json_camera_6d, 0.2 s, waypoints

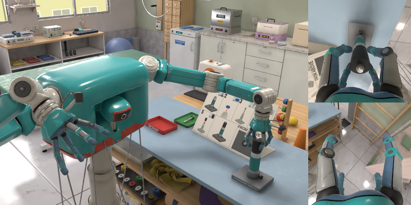R -172 122 795, 71 71 -2, -59 58 -56, 126, tips 0 -73 123, 72 0 123, 0 72 123, -72 0 123. L 438 177 1332, 0 92 39, 9 39 -92, 51, tips 0 32 123, 32 0 123, 0 -32 123, -32 0 123. Base. Camera 869, 0 -92 -39
{"right": {"position": [-0.172, 0.122, 0.795], "rotation": [0.386, -0.407, -0.828, -0.594, 0.576, -0.561], "gripper": 0.126, "thumb": [0.000, -0.073, 0.123], "index": [0.072, 0.000, 0.123], "middle": [0.000, 0.072, 0.123], "ring": [-0.072, 0.000, 0.123]}, "left": {"position": [0.438, 0.177, 1.332], "rotation": [0.996, -0.035, 0.084, 0.091, 0.389, -0.917], "gripper": 0.051, "thumb": [0.000, 0.032, 0.123], "index": [0.032, 0.000, 0.123], "middle": [0.000, -0.032, 0.123], "ring": [-0.032, 0.000, 0.123]}, "base": [0.000, 0.000, 0.000]}

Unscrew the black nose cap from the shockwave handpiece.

{"right": {"position": [-0.172, 0.122, 0.795], "rotation": [0.386, -0.407, -0.828, -0.594, 0.576, -0.561], "gripper": 0.126, "thumb": [0.000, -0.073, 0.123], "index": [0.072, 0.000, 0.123], "middle": [0.000, 0.072, 0.123], "ring": [-0.072, 0.000, 0.123]}, "left": {"position": [0.438, 0.177, 1.332], "rotation": [0.919, 0.156, -0.362, -0.395, 0.354, -0.848], "gripper": 0.051, "thumb": [0.000, 0.032, 0.123], "index": [0.032, 0.000, 0.123], "middle": [0.000, -0.032, 0.123], "ring": [-0.031, 0.000, 0.123]}, "base": [0.000, 0.000, 0.000]}
